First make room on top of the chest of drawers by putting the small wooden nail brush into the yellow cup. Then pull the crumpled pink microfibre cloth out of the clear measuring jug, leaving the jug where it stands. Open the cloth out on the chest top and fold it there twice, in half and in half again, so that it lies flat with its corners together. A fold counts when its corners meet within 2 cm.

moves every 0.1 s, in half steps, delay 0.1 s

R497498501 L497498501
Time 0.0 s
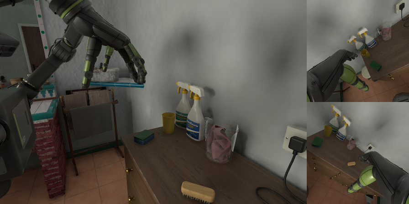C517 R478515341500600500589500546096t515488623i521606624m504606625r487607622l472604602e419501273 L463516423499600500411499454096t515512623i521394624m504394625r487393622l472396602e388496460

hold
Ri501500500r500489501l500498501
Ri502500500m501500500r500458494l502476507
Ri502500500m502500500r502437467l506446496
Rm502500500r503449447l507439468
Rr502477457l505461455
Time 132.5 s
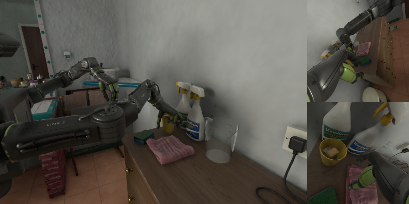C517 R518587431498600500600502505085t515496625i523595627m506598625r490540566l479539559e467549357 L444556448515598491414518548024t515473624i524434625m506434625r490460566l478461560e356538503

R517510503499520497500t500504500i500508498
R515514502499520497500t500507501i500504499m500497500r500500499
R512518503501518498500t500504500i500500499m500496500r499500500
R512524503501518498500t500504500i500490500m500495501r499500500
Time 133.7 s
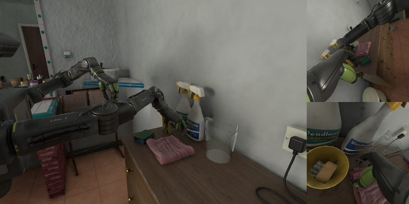C517 R524597433500600501597500476058t515511625i524586626m506584625r490540566l479539559e459551373 L444556448515598491414518548024t515473624i524434625m506434625r490460566l478461560e357538503

R499522497
R502530497r500500499l500500499
R502528497
R499514497
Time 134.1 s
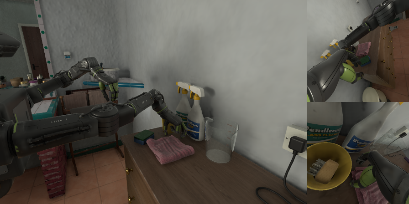C517 R525601433500600501597500476063t515508625i524586626m506586625r490540567l479539560e458554373 L444556448515598491414518548024t515473624i524434625m506434625r490460566l478461560e357538503

hold
R498498496
Rt500502500i500499500m500498500
Rt500512500i500494500m500494500r500500498l500500499
Rt500504500i500498500m500498500r499500500l501500500
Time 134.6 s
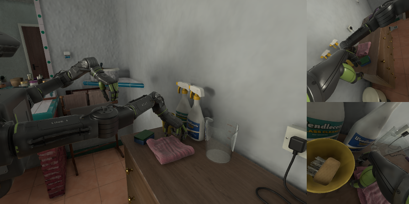C517 R525603433500600501597500476063t515508625i524586626m506586625r490540566l479539559e458555373 L444556448515598491414518548024t515473624i524434625m506434625r490460566l478461560e357538503

Rt501514498i500492499m500492499r500501498l501500498
Rt500498500i500499500m500499500r500500501l500500501
Rl500500501
R499498495t499500500i500499500m500500501
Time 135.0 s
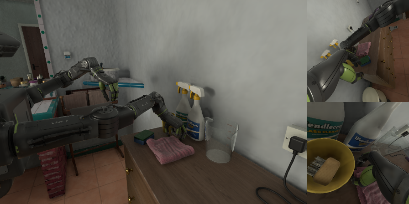C517 R525603433500600501597500476045t516519624i524579625m506579625r490540564l479539558e458555373 L444556448515598491414518548024t515473624i524434625m506434625r490460566l478461560e357538503

Rt500508499i500496500m500496500r500500499l500500499
Rt501513498i500493499m500494499r500500497l501500497
Rm500495499
Rt500507499i500495499m500495499r500500497l501501497
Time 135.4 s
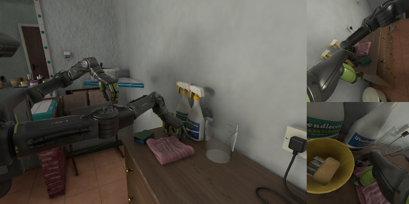C517 R525603433500600501597500476036t516524623i524575625m506576625r490540564l479539558e459555373 L444556448515598491414518548024t515473624i524434625m506434625r490460566l478461560e357538503

Rt500502500i500498500m500497500r500500497
R500496496t500504500i500497500m500496500l500500498
Rt500502500m500498500r500500497l500500498
R499498495t500507499i500495500m500495500l500500498
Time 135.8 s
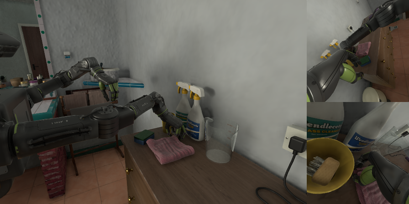C517 R525603433500600501597500476027t516529623i524571624m506572624r490540561l479540555e459555373 L444556448515598491414518548024t515473624i524434625m506434625r490460566l478461560e357538503

Rt500507498i499495499m500495499r500501498l500501498
R499498495t501514496i499492499m500492498
Ri499493499m500493498r500501498l500501499
Rt501516494i499490498m500491497l500501499
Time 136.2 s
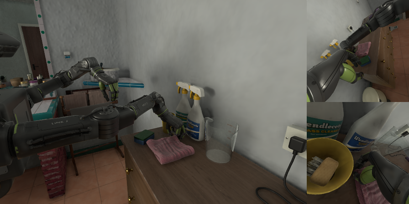C517 R525603432500600501597500476013t516537621i523566624m506566623r490541558l479540553e459555372 L444556448515598491414518548024t515473624i524434625m506434625r490460566l478461560e357538503

R499496495t501509497m500494499r499501499l500501499
Rt501510496i500493498m500493498r499501499l500501499
R500498496t500506498i500496499
Rt499503500i500498500m500496499r500501499
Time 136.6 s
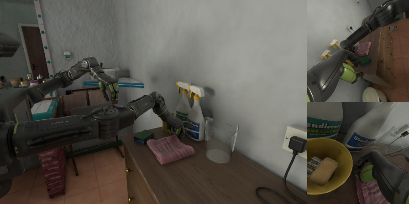C517 R525603432500600501597500476000t517548618i522557622m506560622r490542557l478542552e459555372 L444556448515598491414518548024t515473624i524434625m506434625r490460566l478461560e357538503

R498498496t499499502i500500501m500497500r500502499
Rt499496503i500500501m500499501
Rt499494503i500500501
Rt499494503
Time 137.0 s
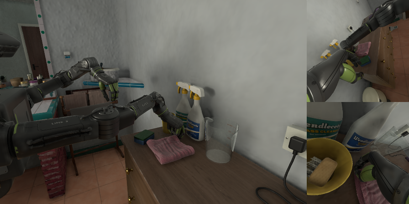C517 R525603432500600501597500476000t517545621i523558624m506559624r490543556l478542551e459555372 L444556448515598491414518548024t515473624i524434625m506434625r490460566l478461560e356538503

Rt499495502i501501501m500500501r500499502l501499501
Rm500501501r500498503l501499502
Rt499497501r500498504l501499503
Rr500499504l500499503
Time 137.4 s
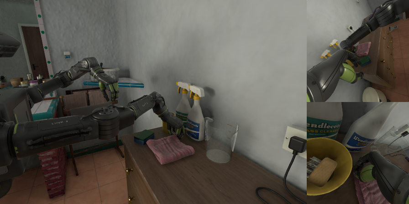C517 R525603432500600501597500476004t516540623i523559625m506559624r490542557l479541552e459555372 L444556448515598491414518548024t515473624i524434625m506434625r490460566l478461560e357538503

Rr500499503l500499503
Rt500498500r500500503l500499503
hold
Rr500500502l501500502
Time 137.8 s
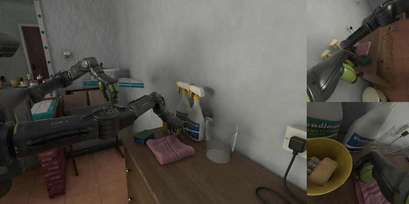C517 R525603432500600501597500476007t516537624i524559625m506560625r490541563l478540557e459555372 L444556448515598491414518548024t515473624i524434625m506434625r490460566l478461560e357538503

Ri500501500
R498496496r500499501
R497494498t500497501i500502501m500502501r500500501
R496492500t499493501i500504501m500505501r500500502l500499501
R495492501t499489500i500508500m500508500r500500502
R496494500t500493500i500505500m500504500l500500501
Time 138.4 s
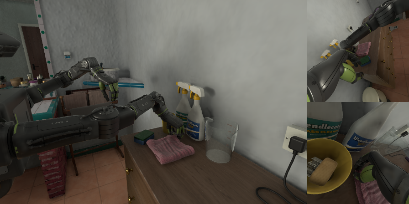C517 R525602432500600501597500476012t515534624i524561626m506562625r490541565l479539558e459555372 L444556448515598491414518548024t515473624i524434625m506434625r490460566l478461560e357538503

R497494501t500492500i500507500m500506500l500500501
R497496501i500505500m500505500
R496496500t500494500i500506500m500506500
R496498500t500496500m500504500
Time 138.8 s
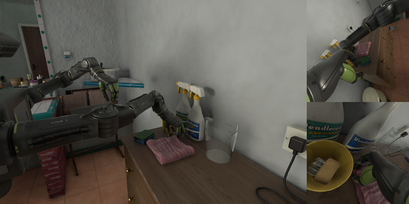C517 R525602433500600501597500476030t515525624i524569626m507569625r490540566l479539560e458554373 L444556448515598491414518548024t515473624i524434625m506434625r490460566l478461560e356538503

R496498500t500495500i500505500m500505500
R496498500t500495500i500505500m500505500
R495500501t500495500i500505500m500505500
hold
